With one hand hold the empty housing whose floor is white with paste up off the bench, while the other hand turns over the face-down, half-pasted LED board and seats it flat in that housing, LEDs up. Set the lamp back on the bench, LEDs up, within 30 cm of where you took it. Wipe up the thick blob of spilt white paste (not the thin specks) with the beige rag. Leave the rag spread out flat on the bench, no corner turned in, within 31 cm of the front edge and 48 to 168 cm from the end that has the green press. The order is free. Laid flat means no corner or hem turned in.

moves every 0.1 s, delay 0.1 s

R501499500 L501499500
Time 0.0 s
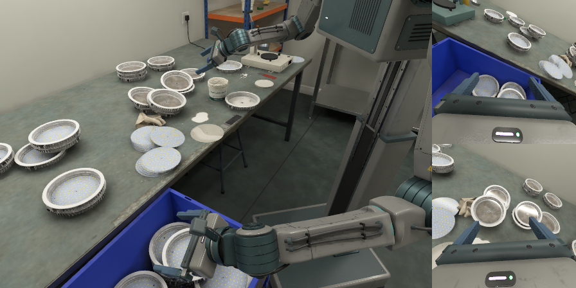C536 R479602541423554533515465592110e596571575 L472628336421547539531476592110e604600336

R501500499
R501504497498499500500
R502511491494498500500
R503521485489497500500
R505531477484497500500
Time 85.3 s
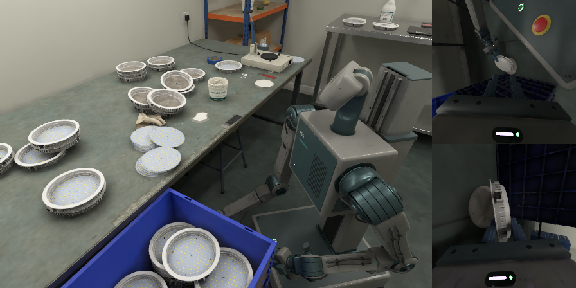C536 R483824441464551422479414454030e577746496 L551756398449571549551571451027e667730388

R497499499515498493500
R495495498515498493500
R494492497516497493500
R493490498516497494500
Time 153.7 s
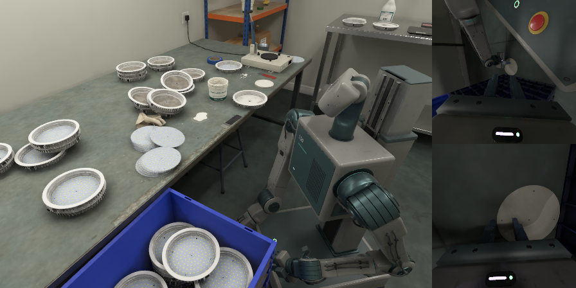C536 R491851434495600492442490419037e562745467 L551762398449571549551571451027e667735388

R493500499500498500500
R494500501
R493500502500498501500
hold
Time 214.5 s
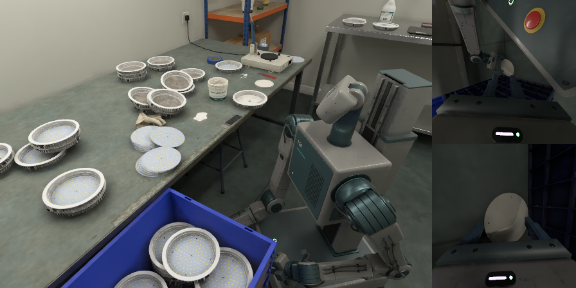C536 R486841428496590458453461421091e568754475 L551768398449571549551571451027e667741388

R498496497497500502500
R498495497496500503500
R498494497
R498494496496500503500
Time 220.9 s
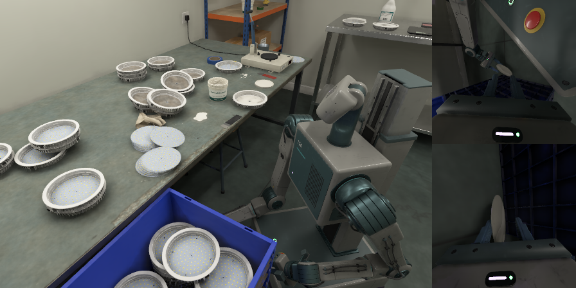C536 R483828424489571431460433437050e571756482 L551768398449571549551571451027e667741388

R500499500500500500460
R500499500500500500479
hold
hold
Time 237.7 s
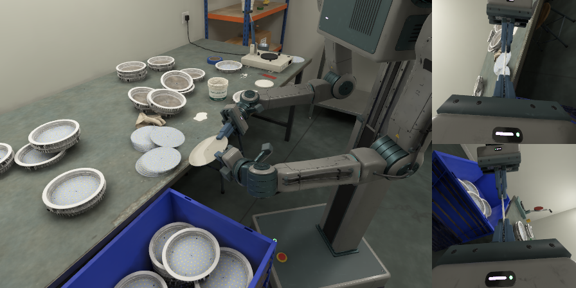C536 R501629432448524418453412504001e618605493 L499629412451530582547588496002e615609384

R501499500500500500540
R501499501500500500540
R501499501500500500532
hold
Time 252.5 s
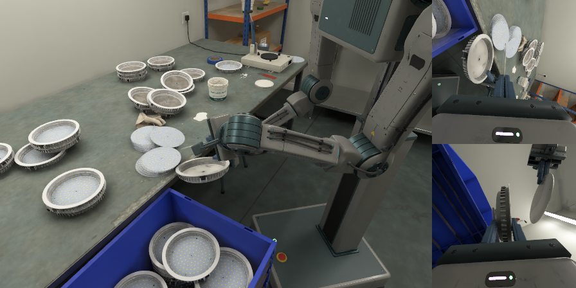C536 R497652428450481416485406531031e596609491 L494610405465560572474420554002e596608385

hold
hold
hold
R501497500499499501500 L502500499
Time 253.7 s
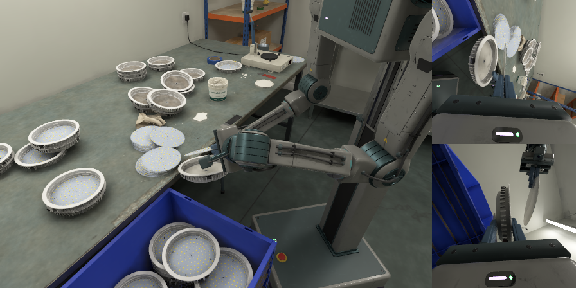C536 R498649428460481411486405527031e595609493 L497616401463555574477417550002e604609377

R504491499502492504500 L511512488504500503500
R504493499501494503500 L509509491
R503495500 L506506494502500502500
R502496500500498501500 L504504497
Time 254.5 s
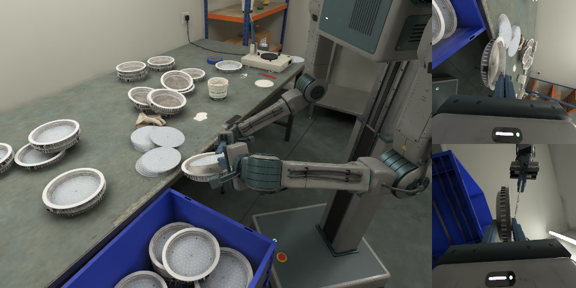C536 R500646427471482406488403522031e592609494 L502622396460550577480414546002e611609369

R501498500 L501502502
L500505503
L499507505499501500500
L498510506
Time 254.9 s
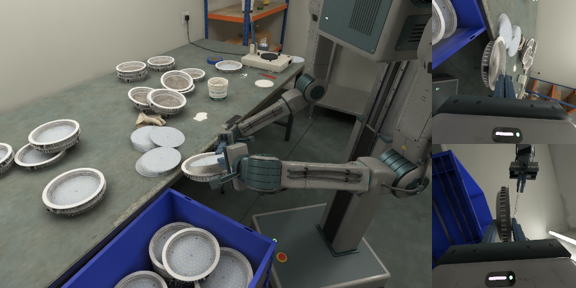C536 R500646427471482406488403522031e592609494 L502622396460550577480414546002e611609370

L497511507
L497511508
L497509508
L497508508
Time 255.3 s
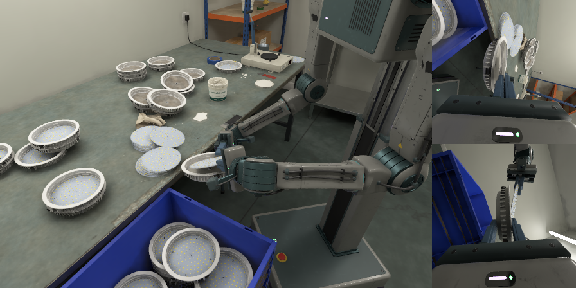C536 R500646427471482406488403522031e592609494 L501626398461551577481414547002e610609373

L497507508
L497505508
L498504507
L499502505
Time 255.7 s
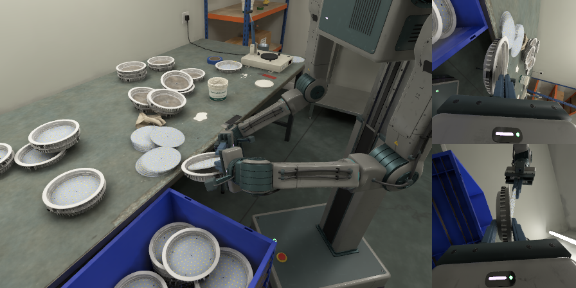C536 R500646427471482406488403522031e592609494 L499629401461551577481414547002e609609376

L500501504
L500500502
hold
hold
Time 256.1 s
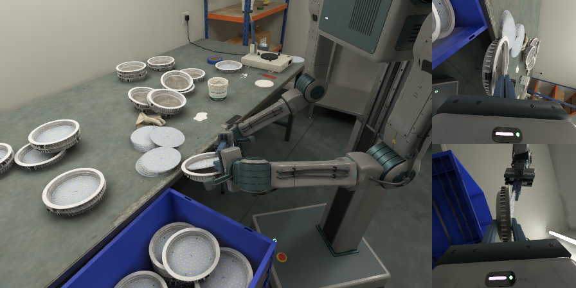C536 R500646427471482406488403522031e592609494 L499630402461551577481414547002e609609377

hold
L501498500500500500511
hold
L501497501
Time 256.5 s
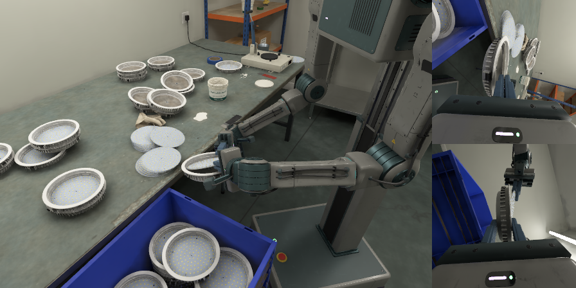C536 R500646427471482406488403522031e592609494 L498630402461551577480414547002e608609377

L501497501
L501497501
hold
hold
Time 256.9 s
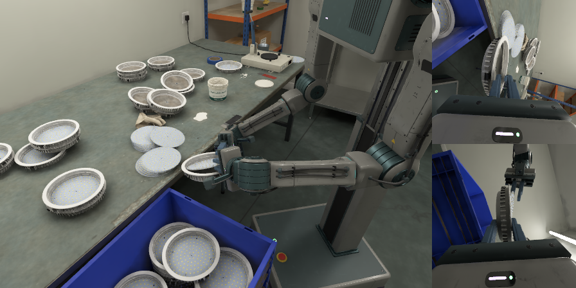C536 R500646427471482406488403522031e592609494 L498630402461551577480414547013e608609377

L501498500
L501497499
L502496498
L503495496
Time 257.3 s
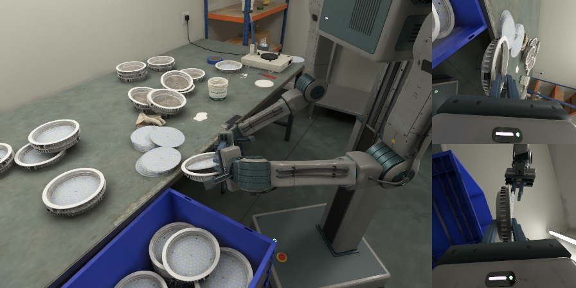C536 R500646427471482406488403522031e592609494 L498629402461551577480414547013e608609377

L505494493
L507491489
L509487485
L511480479
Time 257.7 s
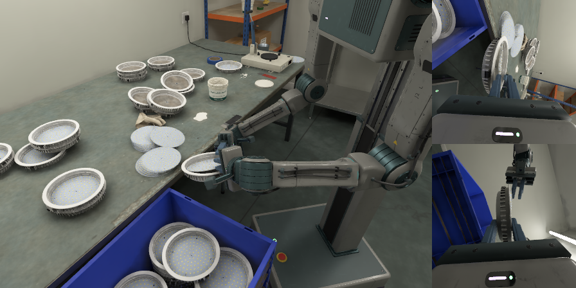C536 R500646427471482406488403522031e592609494 L499628400461551577480414547013e609609375

L514472473
L517464467
L519458463500500500500
L519454461
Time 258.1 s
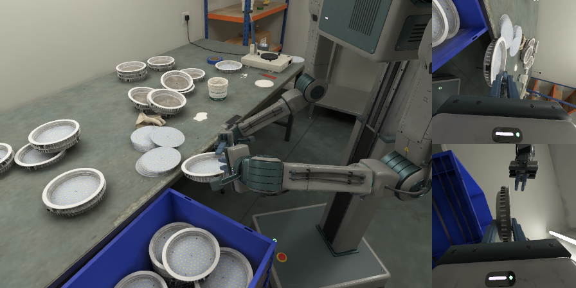C536 R500646427471482406488403522031e592609494 L503621393461551577480414547013e613609365

L518454463
L515461470
L512471478
L507482488
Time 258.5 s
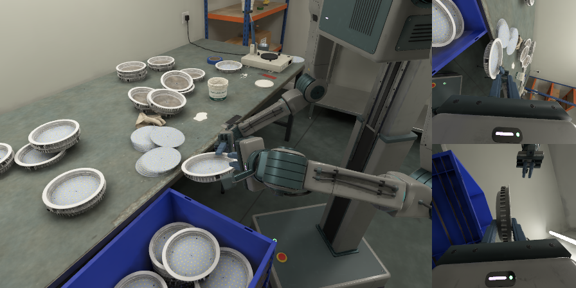C536 R500646427471482406488403522031e592609494 L509607381461551576480414548013e617604346

hold
L502496499
hold
hold
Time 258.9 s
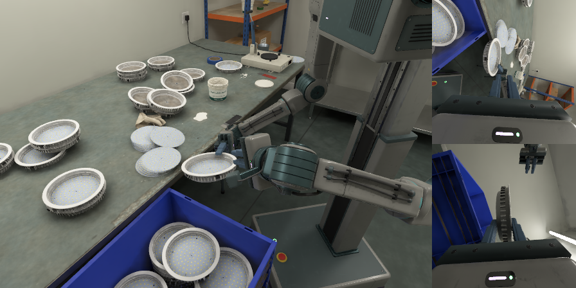C536 R500646427471482406488403522031e592609494 L511603377461551577480414547013e618602339

R502498503499501501500
R504498506499502501500
R506498511499504500500
R509499516499506500500
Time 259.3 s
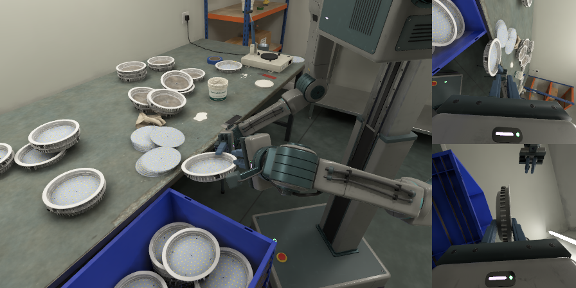C536 R500646428470482406488403522031e594609495 L511603377461551577480414547013e618602339

R511499521500509500500
R513499526500511500500
R517499532501514500500
R519499537501516500500
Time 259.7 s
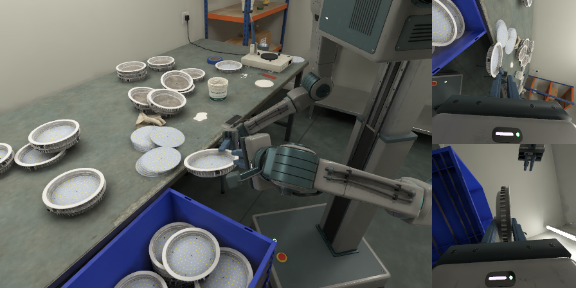C536 R503646433462483409490403522031e600609498 L511603377461551577480414547013e618602339

R521499541501517500500
R522499543501518500500
R522499544501518500500
R523500544501519500500
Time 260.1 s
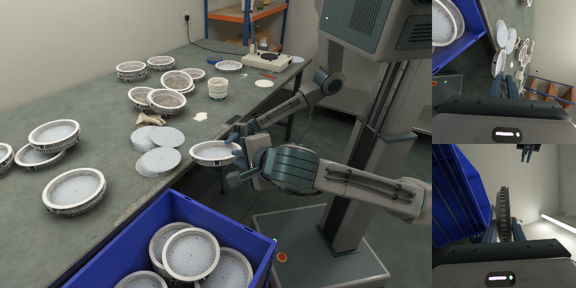C536 R508646446446485417493403522031e613606505 L511603377461551577480414547013e618602339

R523500544501519500500
R523500544501519500500
R523500545501519500500
R523499546501519500500
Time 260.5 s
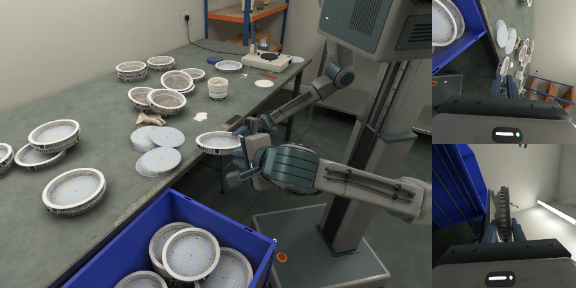C536 R515647460430487430497402521031e626601511 L511603377461551577480414547013e618602339

R524500546501519500500
R524499546501519500500
R524500546502519500500
R524500546502519500500
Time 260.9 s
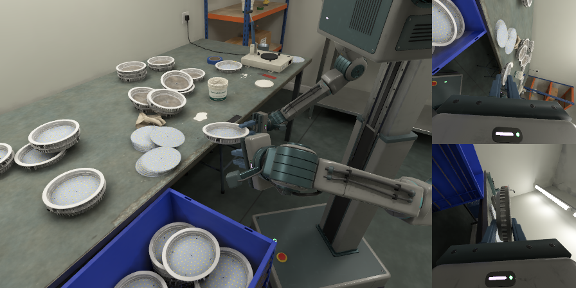C536 R522647474417489446500402520031e636595516 L511603377461551577480414547013e618602339

R524500545502519500500
R524500546501519500500
R525500546501519500500
R525500546502519500500
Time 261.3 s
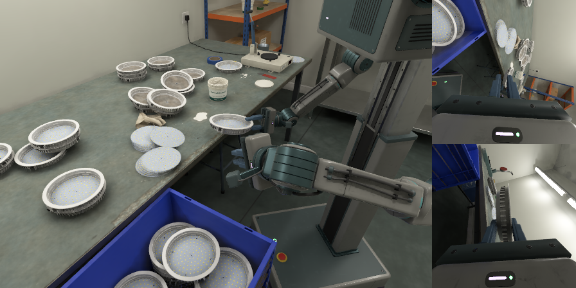C536 R529648489407491464503402517031e644589520 L511603377461551577480414547013e618602339

R526500546502519500500
R525499546502519500500
R526500547502519500500
R526500547502519500500
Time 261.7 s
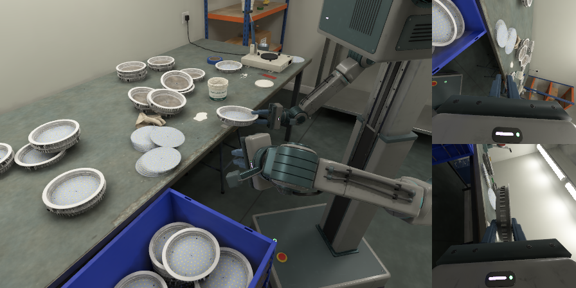C536 R537648504402493483505401515031e650584523 L511603377461551577480414547013e618602339

R526500547502519500500
R526500547502519500500
R526500546502519500500
R526500546502519500500
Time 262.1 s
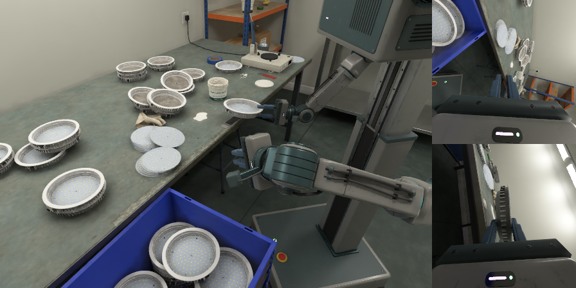C536 R545648519400494504506401511031e654580525 L511603377461551577480414547013e618602339

R523501545502518500500
R521502545502517499500
R517504544502516499500
R515506543502516498500
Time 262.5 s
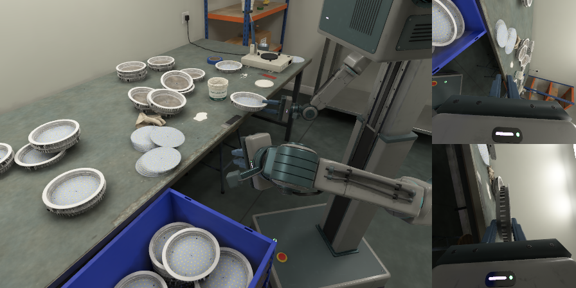C536 R552649533403496523507401508031e656577528 L511603377461551577480414547013e618602339

R511507542502515497500
R507508540502514497500
R504509539501513496500
R502511537501512496500
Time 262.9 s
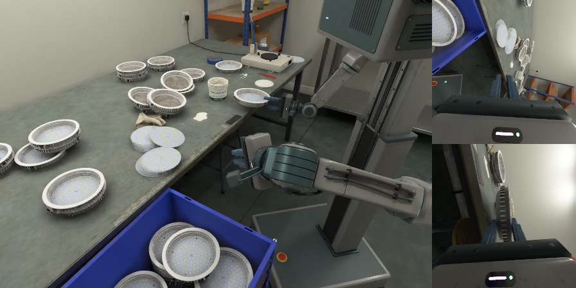C536 R556652547408499539504400506031e655576531 L511603378461551577480414547013e618602339

R501510534501511496500
R500509530501509497500
R500507525501508498500
R500506520501506498500
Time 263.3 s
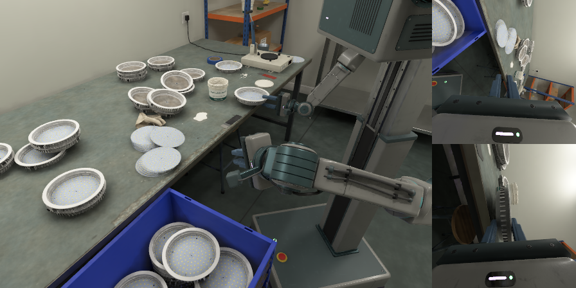C536 R556655558414503550499400505031e652577535 L511603378461551577480414547013e618602339

R500504515501505498500
R500502510
hold
hold
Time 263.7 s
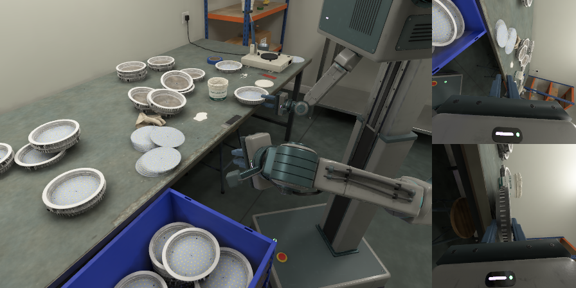C536 R556657564417505555497400505031e650578537 L511603378461551577480414547013e618602339

hold
R501499500501500501500
hold
hold
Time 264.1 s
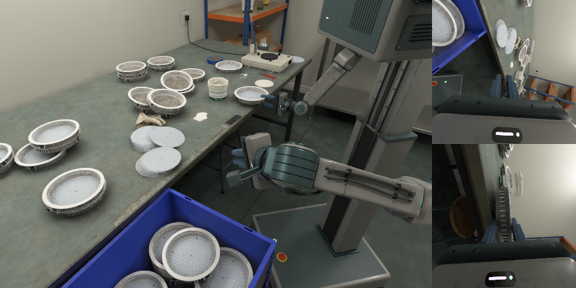C536 R556658564417505556496400505031e649578537 L511603378461551577480414547013e618602339

R500498500
hold
R500498500
hold
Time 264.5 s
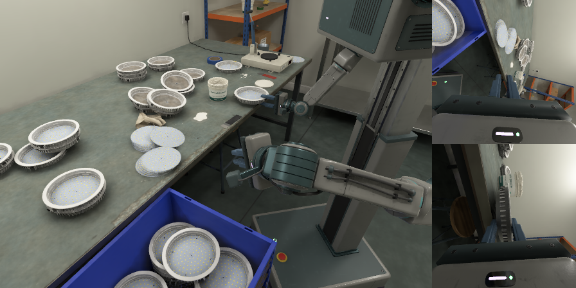C536 R556658564417505556497400504031e649578537 L511603378461551577480414547013e618602339

R501500500
R501501500501500500500
R500503500
R500504500
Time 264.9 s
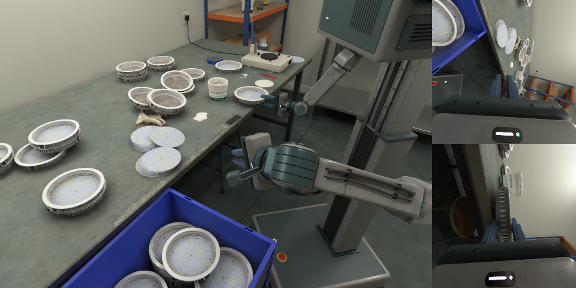C536 R556658564417505556497400504031e649578537 L511603378461551577480414547013e618602339

R500504499501500500500
R500503499
hold
hold
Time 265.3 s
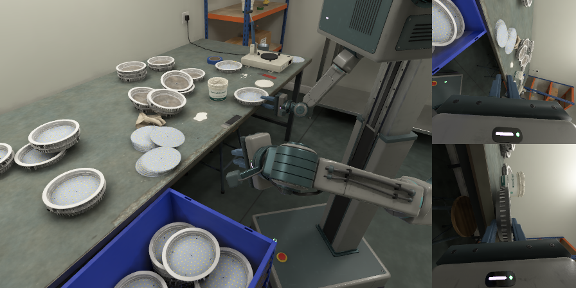C536 R556660564417506556496400504031e648579536 L511603378461551577480414547013e618602339

R501499500
R501499500
hold
hold
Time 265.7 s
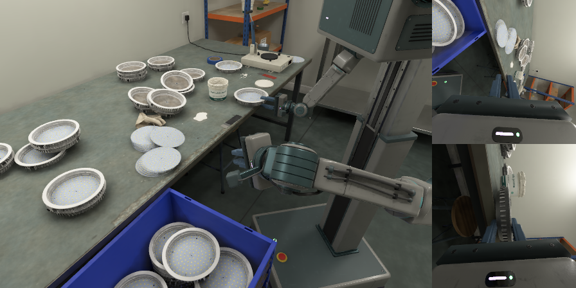C536 R556660564417506556496400504031e648579536 L511603378461551577480414547013e618602339

R500499500500500500524
hold
hold
hold
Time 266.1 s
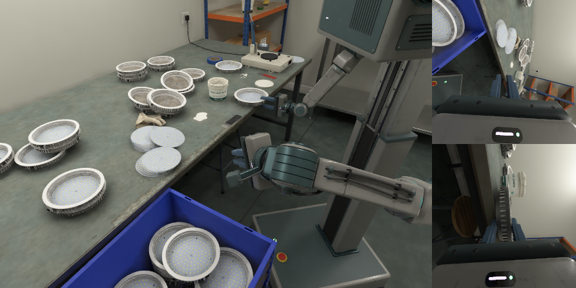C536 R556660564417506556495400504031e648579536 L511603378461551577480414547013e618602339

hold
hold
hold
hold
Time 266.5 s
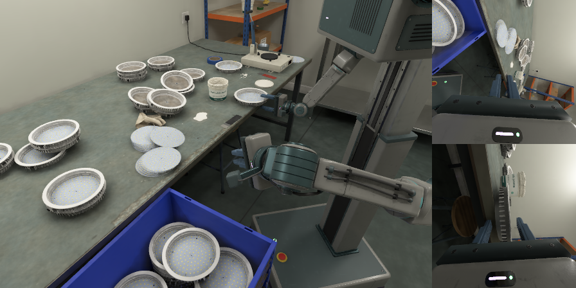C536 R556660564417506556496400504055e648579536 L511603377461551577480414547013e618602339

hold
hold
hold
hold
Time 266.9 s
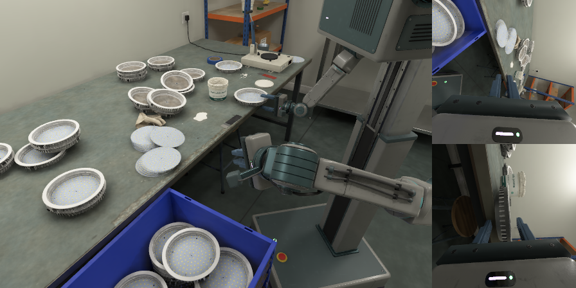C536 R556660564417506556496400504055e648579536 L511603377461551577480414547013e618602339

R502499499
R503499498
R507499496
R511499493
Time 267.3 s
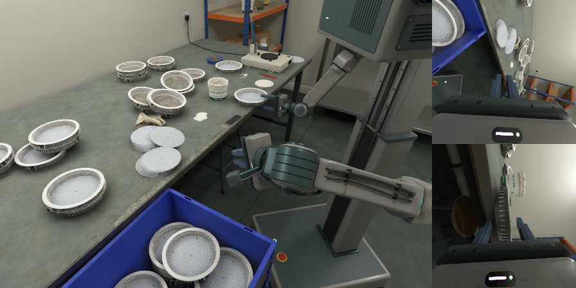C536 R556660564417506556496400504055e648579536 L511603378461551577480414547013e618602339

R515498489
R519497484500500499500
R518492480499500498500
R514485475498500496500
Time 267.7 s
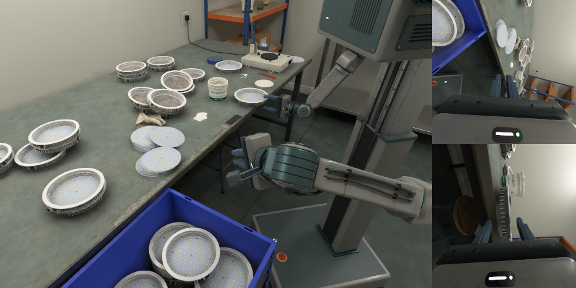C536 R560660561417506556495400504055e651578533 L511603378461551577480414547013e618602339

R505475472496500495500
R495466469494500492500
R488461468493500491500
R484460469493500491500
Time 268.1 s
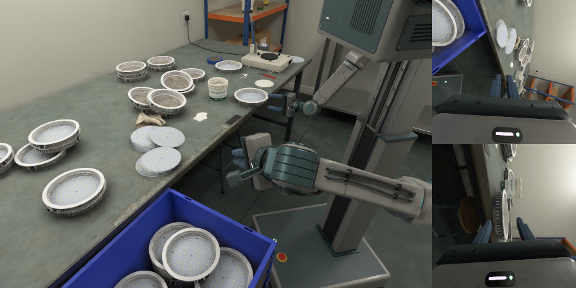C536 R563654553418513556490401507055e659572531 L511603377461551577480414547013e618602339

R485465473494500492500
R488473480496499494500
R493482487497499496500
R496490493
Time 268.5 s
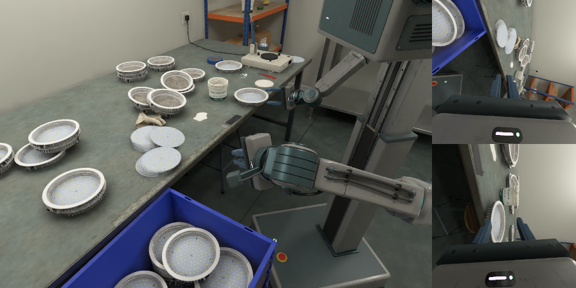C536 R558642543420525555480403514055e666565529 L511603377461551577480414547013e618602339

hold
hold
R500499500
hold
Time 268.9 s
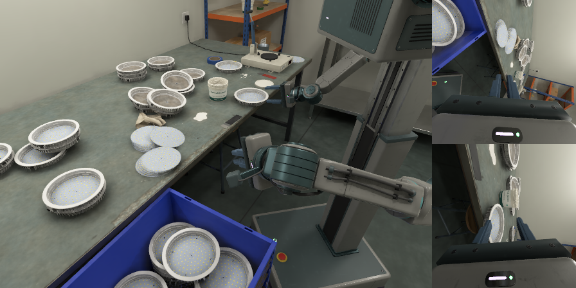C536 R558640542420527554478404515055e666564529 L511603377461551577480414547013e618602339

hold
hold
R500500501
R500501501
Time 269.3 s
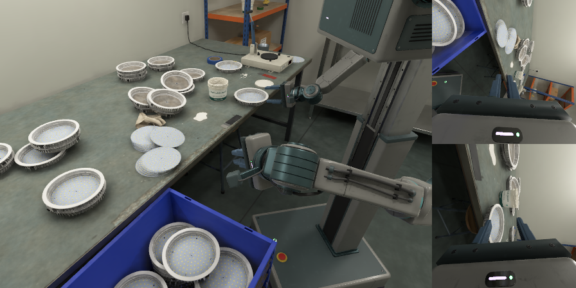C536 R558640542420526554478404515055e666564529 L511603377461551577480414547013e618602339

hold
hold
hold
hold
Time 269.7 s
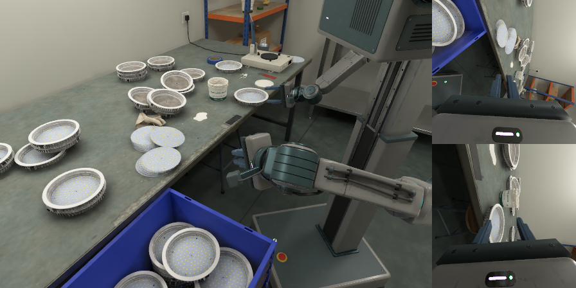C536 R558641542420526554478404515055e666564529 L511603377461551577480414547013e618602339

R498499498501499500500
R491499493503496499500
R481499486505491499500
R470499477509486498500
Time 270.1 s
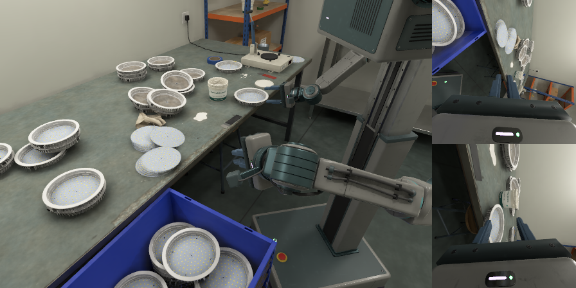C536 R557641541419526553478403514055e666565529 L511603377461551577480414547013e618602339

R460498468513480497500
R450498457517475496500
R444498448522470495500
R439499440528466495500
